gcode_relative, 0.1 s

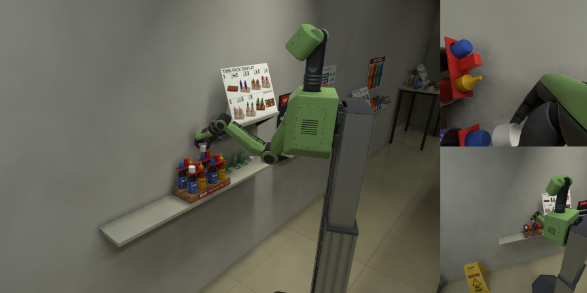R 568 -323 225, 12 -47 -87, 99 14 6, 17, tips 15 23 124, 15 67 125, 7 44 63, -10 42 56. Base. Camera 81 1209 844, 23 -91 -36, -97 -25 2

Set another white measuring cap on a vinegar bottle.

G91 G1 X0.3 Y-0.3 Z0.5 A0.0 B0.0 C0.0 S2.1
